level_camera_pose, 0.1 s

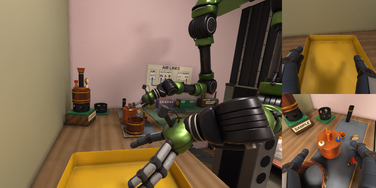R -12 228 836, -60 61 51, 65 0 76, 107, tips 0 -63 145, 12 62 147, -12 61 147. L 3 212 293, -81 58 -9, -9 3 100, 126, tips 0 75 145, 12 -74 147, -12 -74 147. Base. Camera 361, 1 18 98, 100 -6 0
R497557459440561551565500576107t500500500i500500500m500500500 L501553323419558491491503600126t500500500i500500500m500500500 B500500500

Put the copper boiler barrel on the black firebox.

R493561463440561551565500576108
